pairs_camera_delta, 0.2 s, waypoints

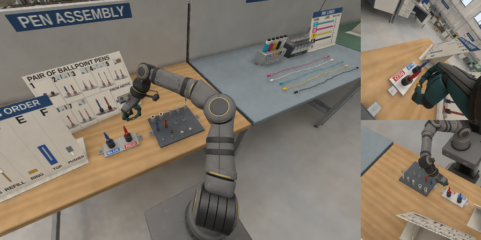R -207 -4 674, 1 67 74, -85 39 -35, 4, tips 15 27 90, 15 49 91, 6 38 53. Base. Camera 615, 0 -67 -74

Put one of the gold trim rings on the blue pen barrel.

position x=-55 y=+17 z=-34 rotation rx=-0.1 ry=-0.2 rz=+0.2 grip=-4 thumb thumb_x=+0 thumb_y=+5 thumb_z=-2 index index_x=+1 index_y=-5 index_z=-2 middle middle_x=+0 middle_y=+0 middle_z=+0 | base forward=+0 left=+0 turn_left=+0.0
